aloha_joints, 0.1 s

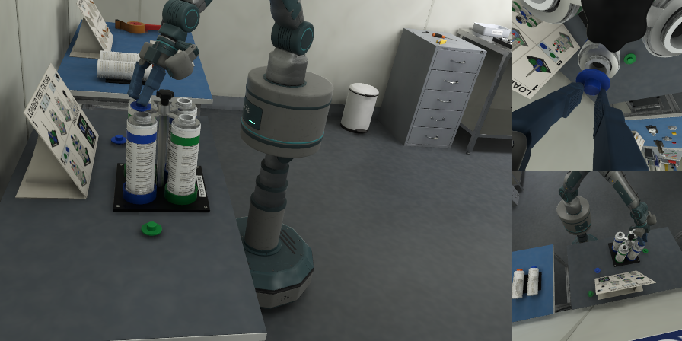R joints -26 37 87 0 24 0, 700 322 1084, 47 23 -85, -44 90 0, 23. Torso joints 254. Base. Camera 1080 1515 1584, -48 -74 -48, -87 47 15
[-0.449, 0.653, 1.518, 0.001, 0.421, -0.006, 0.25, 0.254, 0.000, 0.000, 0.000]

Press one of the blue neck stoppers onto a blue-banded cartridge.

[-0.447, 0.654, 1.516, 0.002, 0.422, -0.007, 0.00, 0.254, 0.000, 0.000, 0.000]
